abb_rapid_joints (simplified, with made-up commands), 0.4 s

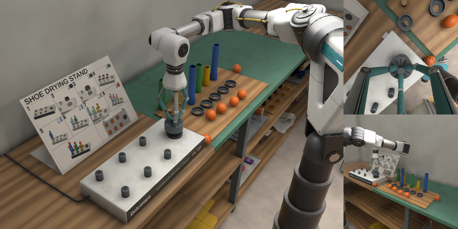R joints 59 66 -64 109 -103 90 70, 437 -282 953, 0 2 -100, -87 49 1, 16, tips 0 -15 199, 13 8 199, -12 7 199. Torso joints 440. Base. Camera 578 773 1742, -10 -80 -58, -99 12 1
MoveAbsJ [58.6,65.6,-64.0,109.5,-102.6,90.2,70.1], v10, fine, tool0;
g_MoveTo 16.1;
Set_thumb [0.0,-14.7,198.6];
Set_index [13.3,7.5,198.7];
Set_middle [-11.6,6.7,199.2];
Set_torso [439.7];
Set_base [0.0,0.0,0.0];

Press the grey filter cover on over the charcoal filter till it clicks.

MoveAbsJ [58.5,65.9,-63.9,109.9,-102.5,90.1,70.2], v10, fine, tool0;
g_MoveTo 1.3;
Set_thumb [0.0,-0.5,194.1];
Set_index [-4.3,-2.8,191.7];
Set_middle [7.0,-7.1,190.3];
